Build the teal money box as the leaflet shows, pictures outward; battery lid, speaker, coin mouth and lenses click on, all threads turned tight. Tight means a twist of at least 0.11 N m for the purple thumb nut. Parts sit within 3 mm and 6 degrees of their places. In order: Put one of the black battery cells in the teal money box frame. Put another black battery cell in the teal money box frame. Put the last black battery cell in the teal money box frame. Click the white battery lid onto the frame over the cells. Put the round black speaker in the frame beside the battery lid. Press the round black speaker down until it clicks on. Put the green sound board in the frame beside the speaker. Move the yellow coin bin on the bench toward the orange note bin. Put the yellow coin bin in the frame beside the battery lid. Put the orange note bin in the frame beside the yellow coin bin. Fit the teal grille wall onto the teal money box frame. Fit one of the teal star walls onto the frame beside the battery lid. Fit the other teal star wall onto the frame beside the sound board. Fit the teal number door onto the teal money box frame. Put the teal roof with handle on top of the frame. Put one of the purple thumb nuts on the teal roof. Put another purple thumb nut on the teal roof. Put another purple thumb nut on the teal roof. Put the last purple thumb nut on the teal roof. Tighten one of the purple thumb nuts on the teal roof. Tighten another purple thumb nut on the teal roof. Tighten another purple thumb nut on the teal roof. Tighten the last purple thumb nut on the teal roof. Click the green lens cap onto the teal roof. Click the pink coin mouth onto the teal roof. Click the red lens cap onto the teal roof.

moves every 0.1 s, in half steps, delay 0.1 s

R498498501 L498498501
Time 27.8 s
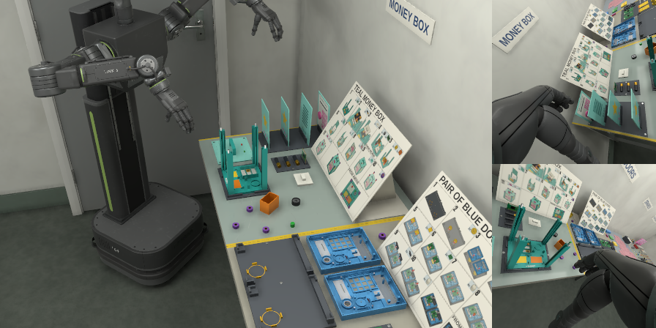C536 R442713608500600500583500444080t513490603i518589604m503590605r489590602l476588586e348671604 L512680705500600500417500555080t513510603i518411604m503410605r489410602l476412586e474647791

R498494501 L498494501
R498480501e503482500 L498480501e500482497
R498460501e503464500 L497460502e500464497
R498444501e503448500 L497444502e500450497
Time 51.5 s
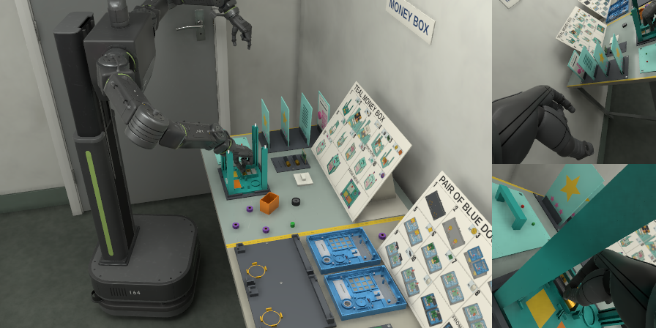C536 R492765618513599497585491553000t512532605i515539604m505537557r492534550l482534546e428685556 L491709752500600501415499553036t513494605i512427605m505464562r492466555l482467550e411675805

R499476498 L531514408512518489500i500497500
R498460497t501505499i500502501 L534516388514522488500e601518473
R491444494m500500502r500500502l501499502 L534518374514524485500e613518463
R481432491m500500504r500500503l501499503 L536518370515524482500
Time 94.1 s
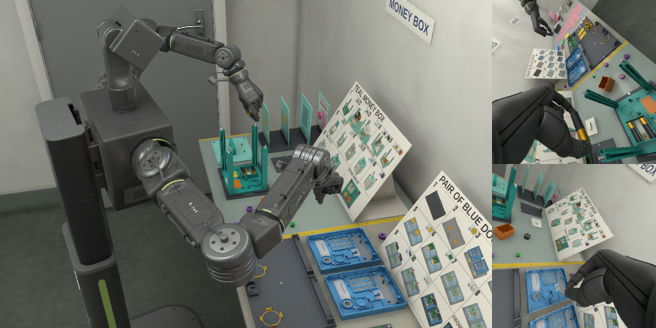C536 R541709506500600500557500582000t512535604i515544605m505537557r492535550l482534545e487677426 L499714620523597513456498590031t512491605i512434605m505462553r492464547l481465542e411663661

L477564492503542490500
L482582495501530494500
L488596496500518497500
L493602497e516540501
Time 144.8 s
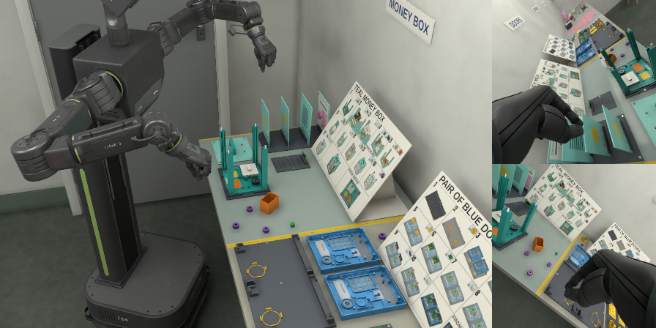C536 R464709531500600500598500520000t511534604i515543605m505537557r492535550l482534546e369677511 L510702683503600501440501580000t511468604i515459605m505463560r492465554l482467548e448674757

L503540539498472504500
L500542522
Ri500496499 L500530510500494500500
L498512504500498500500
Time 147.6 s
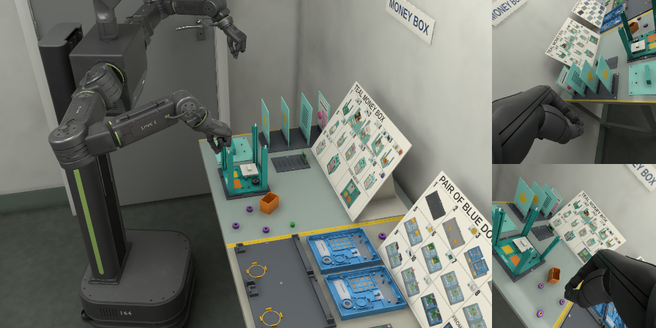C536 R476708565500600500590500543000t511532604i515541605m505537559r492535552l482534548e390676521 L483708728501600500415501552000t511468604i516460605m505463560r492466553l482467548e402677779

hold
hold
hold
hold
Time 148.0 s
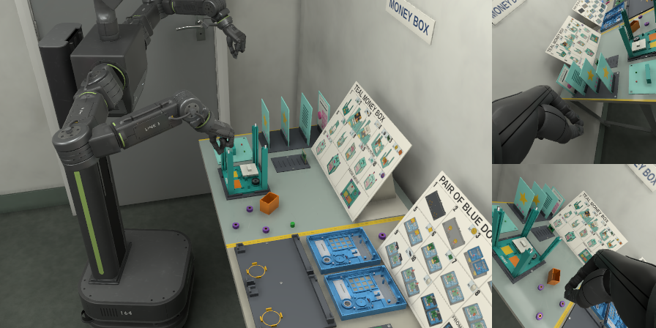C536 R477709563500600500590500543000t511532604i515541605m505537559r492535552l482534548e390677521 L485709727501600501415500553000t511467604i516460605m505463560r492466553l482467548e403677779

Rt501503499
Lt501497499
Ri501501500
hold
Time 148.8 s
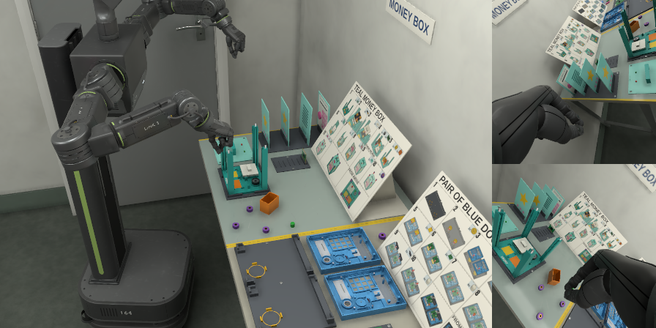C536 R477709564500600500590500543000t511532604i516541605m505537559r492535552l482534547e390677521 L484708727501600500415500553000t511467604i516460605m505463560r492466553l482467548e402677779

hold
Lt501497499
Rm500500499l500500499
hold
Lt501496499
hold
Rt501503499i500501500
Ri500501500
hold
Rt500499500i500506501m500499502 Lt501497499
Rt500486503i500519504m499499516
Rt499472503i502537503m499518539r500500502l500500501
Rt501459499i504544499m499539545
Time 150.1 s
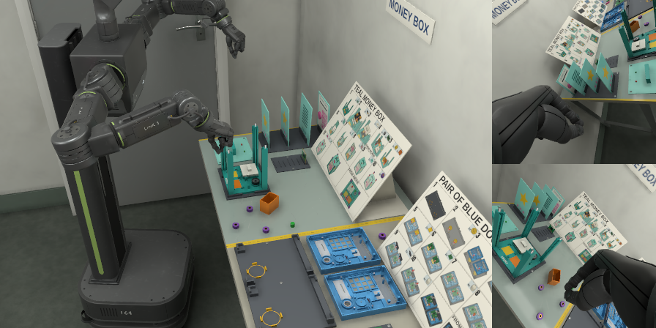C536 R477709564500600500590500543003t511526605i516549607m505535566r492535551l482534546e390677521 L484708727501600500415500553000t511468604i516460605m505463560r492466553l482467548e403677779

Rt501467497i504531497m501547532l500500502 Lt501496499i500499500
Rm501535512r500500502l500500502
Ri501508498m501518501
Rm500511499
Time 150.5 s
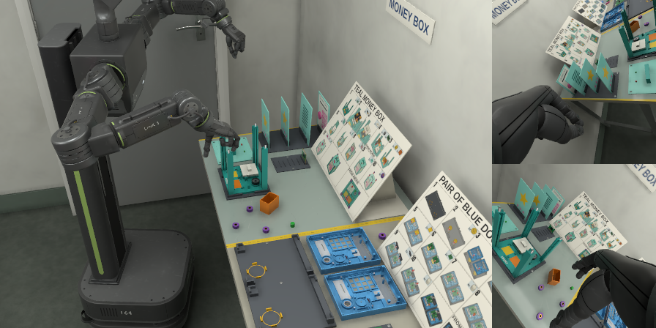C536 R477709564500600500590500543080t512489603i520586605m505581606r492535554l482534548e390677521 L484708727501600500415500553000t511467604i516460605m505463560r492466553l482467548e403677779

Rr500499501l500500501
Rt501500500
hold
Rt501501500l500499501 Lt501497499
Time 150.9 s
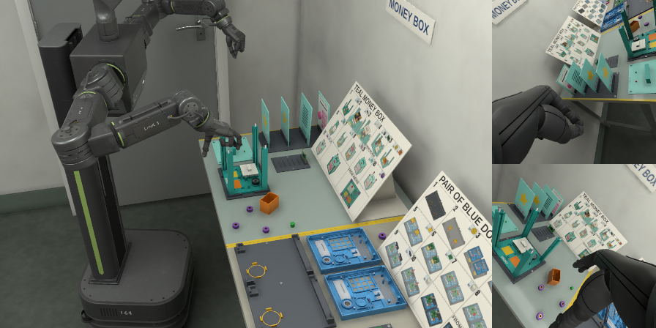C536 R477709564500600500590500543080t513489603i520588605m505589605r492534555l482533550e390677521 L484708727501600500415500553000t511467604i516460605m505463560r492466553l482467548e403677779

hold
R507502510t500511502i500494501m500494500
R524506527499502498500t500516502i500488501m500488500 Lt501496499
R547514550499504498500t500517501i500489500m500488500 Li500499500
R566518571498508497500t500513500m500488500
R580524586499508496500t500511500i500494499m500488500
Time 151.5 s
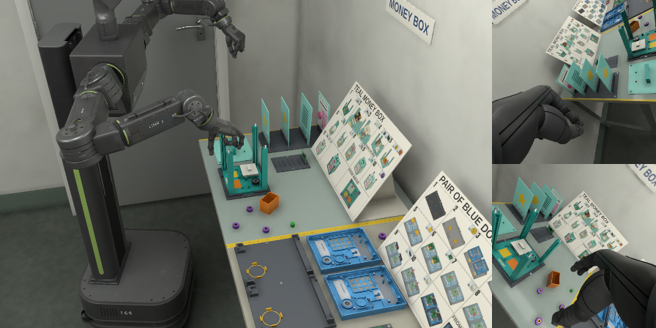C536 R482710569500600500591500542059t513505605i520576606m505578605r492534555l482533550e399674521 L484708727501600501415500553000t511467604i516460605m505463560r492466553l482467548e403677779

R585524594498508494500t500513500i500490500m500488500 Lt501497499
R586526596498508494500t500514500i500488500m500488500
R586524596497508492500t500511500i500489500m500488500e625474554
R588524595497510492500t500510500i500488500m500488500e621478562
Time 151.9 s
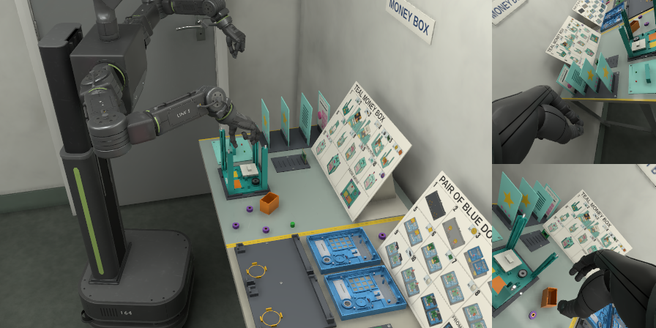C536 R496715583502600498593499537033t513519605i520565605m505564605r492534555l482533550e419669527 L484708727501600501415500553000t511468604i516460605m505463560r492466553l482467548e402677779

R589524596498510494500t500502500i500488500m500490500e617482570 Lt501496499i500499500
R589526596498510494500t500503500i500494500m500495500 Ll500500499
R589526596498508494500t500499500m500499500
R588526595497508492500t500505499i499498499m500498499l501500499
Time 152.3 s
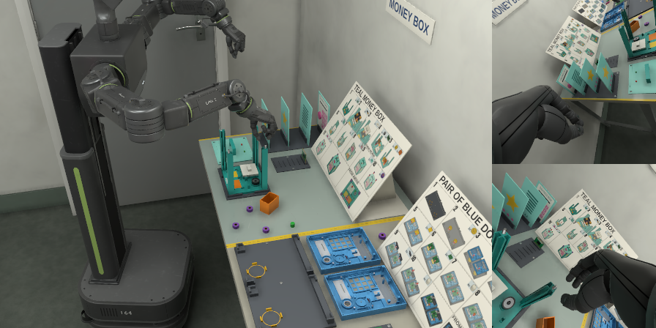C536 R511719599505600496595497532017t513524605i520554606m505553605r492534555l482533550e438667540 L484708727501600501415500553000t511467604i516460605m505463560r492466553l482467548e402677779

R588524595497508492500t500502500i500497500m500499500l501500500
R586524596498510494500t500503499i500498499e587512607
R588526595498510494500t500506498i500497499m500497499r500500499l500500499e580514615
R587532593498510494500t500501500i500499500m500499500r499500500l499500500e572520620
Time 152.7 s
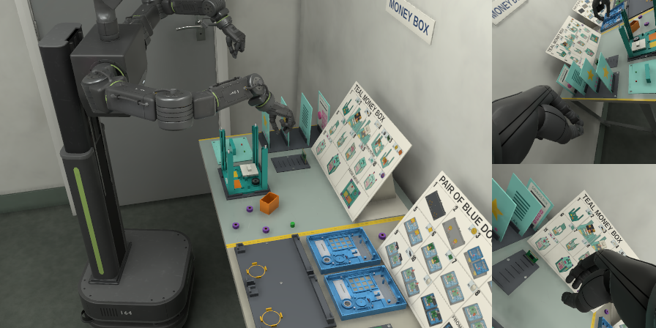C536 R527723615507600494596495528012t513527604i520552605m505552605r492534555l483533550e453669557 L484708727501600501415500553000t511467604i516460605m505463560r492466553l482467547e402677779

R585542590497508492500t500504499i500498500m500498499r500500499l500500499 Lt501497499
R577558583497508492500t501507498i499496499m500497499r500500498l500500498
R568578572498508494500t500498501i500501501m500501501r500500501l500500501
R552594557i500502501l500500501
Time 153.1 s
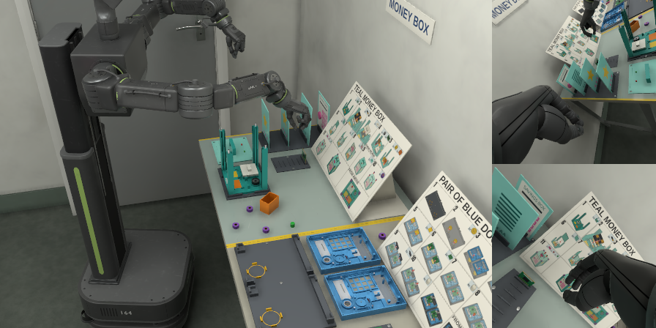C536 R541731629509599492597493523003t513533602i519549604m505549604r492533554l482533548e463675577 L484708727501600500415500553000t511468604i516460605m505463560r492466553l482467547e402677779

R536608538499504496500 Lt501496499i500499500
R520604522m500501500
R509588509e503554547 Lr500500499
R501562502t500499500
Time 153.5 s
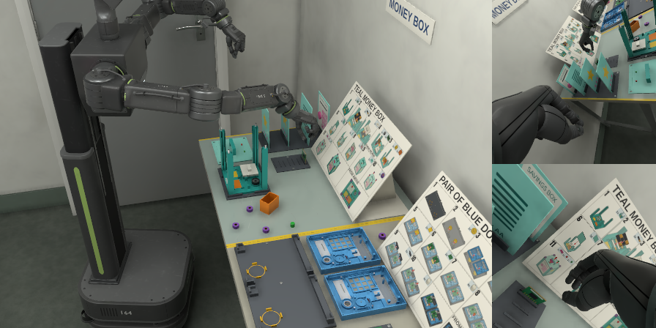C536 R547748636510599492597492521011t513528604i520551606m505551605r492533556l482533550e464686588 L484708727501600500415500553000t511468604i516460605m505463560r492466553l482467547e402677779

hold
hold
hold
hold
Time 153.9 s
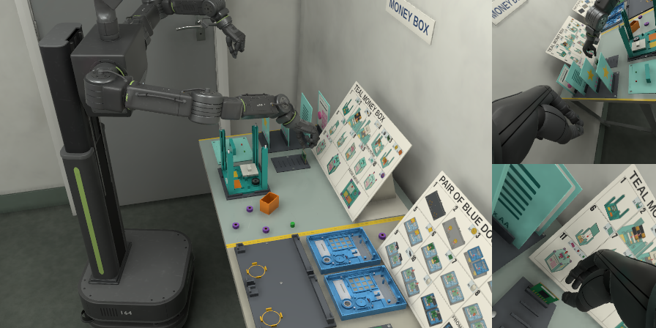C536 R548754637511599492597491521012t513527604i520551606m505551605r492533556l482533550e464688590 L484708727501600500415500553000t511467604i516460605m505463560r492466552l482467547e402677779

Lt501497499i500498500
Li500498500
hold
R497498495 Li500499500
hold
R497498495 Lm500500499
Li500499500
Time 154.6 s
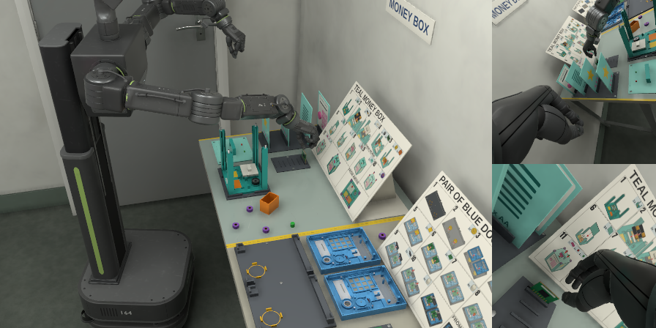C536 R548754636511599492597491521012t513527604i520551606m505551605r492533556l482533550e464688589 L484708727501600500415500553000t511468604i516460605m505463560r492466552l482467547e402677779

Li500499500
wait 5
R494512509
R489524520
R488532521
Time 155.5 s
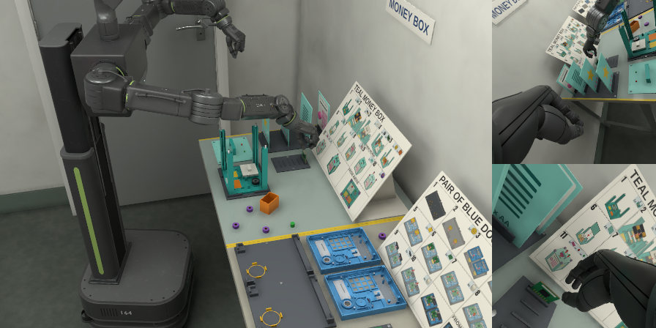C536 R547756637511599491597491521012t513527604i520551606m505551605r492533556l482533550e464690591 L484708727501600500415500553000t511468604i516460605m505463559r492466552l482467547e402677779

R490534517
R492532510
R495530503
R496520501
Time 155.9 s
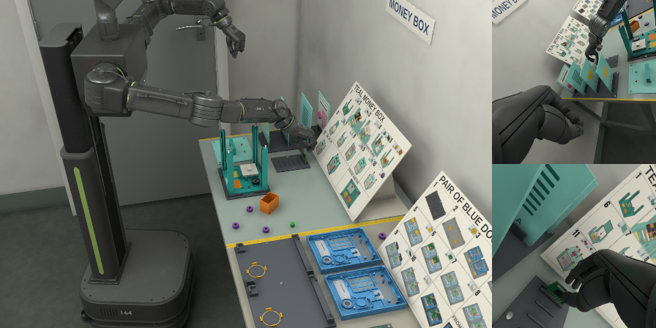C536 R546762640511599492597491521012t513527604i520551606m505551605r492533556l482533550e464693594 L484708727501600500415500553000t511468604i516460605m505463559r492466552l482467547e402677779

R496510498
hold
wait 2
Rt500505500i500494500m500495500
hold
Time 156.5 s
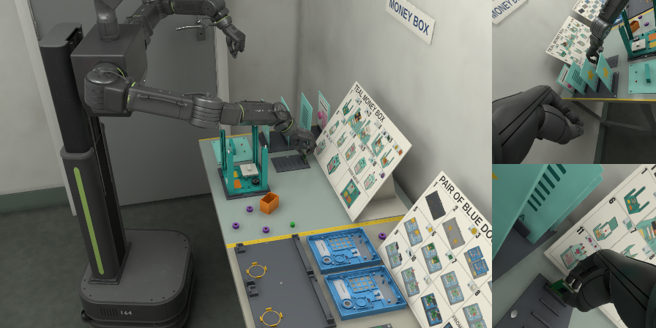C536 R546763640511599492597491521012t513527604i520551606m505551605r492533556l482533550e464694594 L484708727501600500415500553000t511468604i516460605m505463559r492466552l482467547e402677779

Rt500505500i500494500m500495500
Rt500505500i500494499m500495500
Rt500505500m500495500
Rt500503500
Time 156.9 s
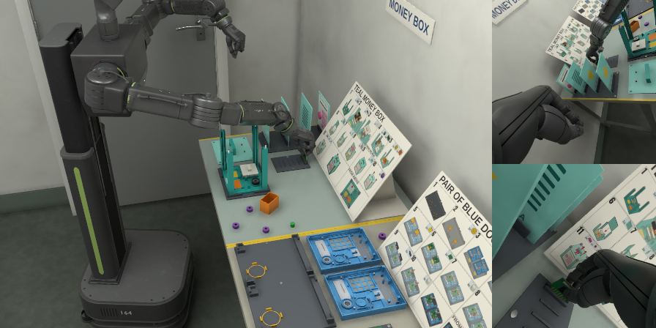C536 R546763640511599492597491521000t513532605i520544606m505545606r492533556l482533550e464694594 L484708727501600500415500553000t511468604i516460605m505463559r492466552l482467547e402677779

Rt500505498m500499499r500500499
Rt501509496i499496498m500498497r500500498l500500498
Rt501510496m500497497r500500497l501500498
Rt501510496i498494498m500495497
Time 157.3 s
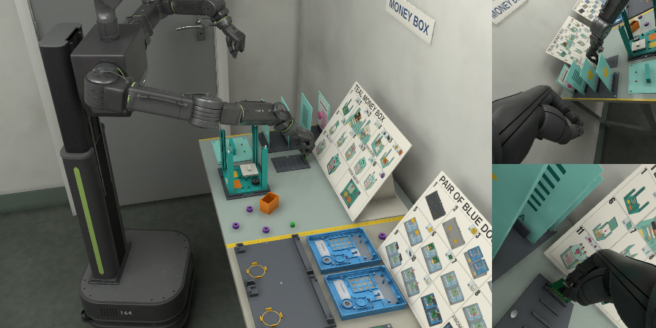C536 R546763640511599492597491521000t513534604i520544605m505545605r492533554l482533549e464694594 L484708727501600500415500553000t511468604i516460605m505463559r492466552l482467547e402677779

Rt501509497m500495498r500500498l501501498
Rr500500498
Rr500500498l500500498
hold
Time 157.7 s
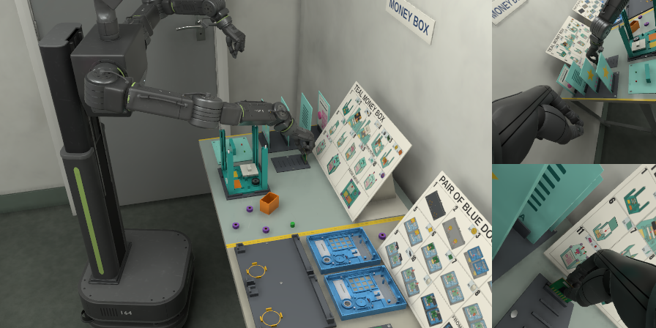C536 R546763640511599492597491521000t513534604i520543606m506544605r492533552l483534547e464694594 L484708727501600500415500553000t511468604i516460605m505463559r492466552l482467547e402677779

Rr500500498l500500498
hold
hold
Rm499496499r500501498l500501498
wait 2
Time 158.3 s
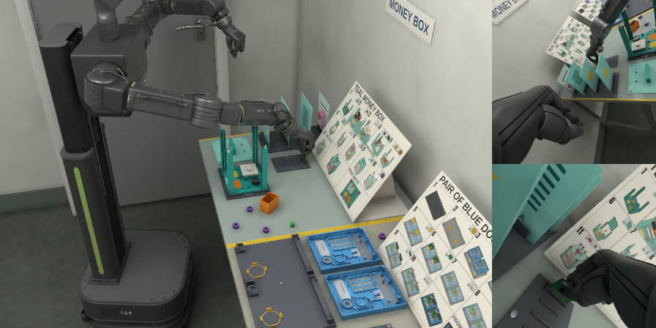C536 R546763640511599492597491521000t513533604i520543606m505544605r492534548l482534544e464694594 L484708727501600500415500553000t511468604i516460605m505463559r492466552l482467547e402677779

hold
hold
Rr500501499l500501500
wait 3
Rr499501500
hold
hold
Li500498500
Li500498500
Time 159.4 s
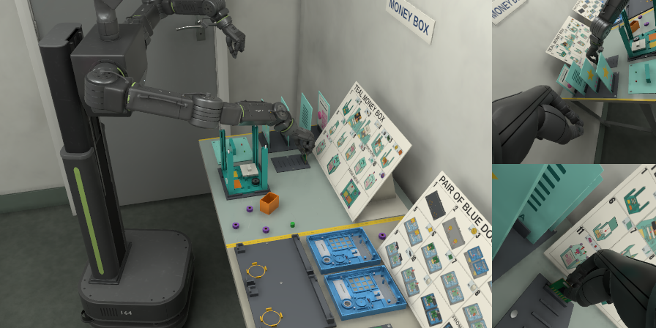C536 R546763640511599492597491521000t513533604i520543606m505544606r491536547l482535543e464694594 L484708727501600500415500553000t511468604i516460605m505463559r492466552l482467547e402677779

Li500498500
Li500498500
Li500499500
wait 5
R497480500
R495462496
R485444489
R470436477497500500500e501446446
R443436460494500499500
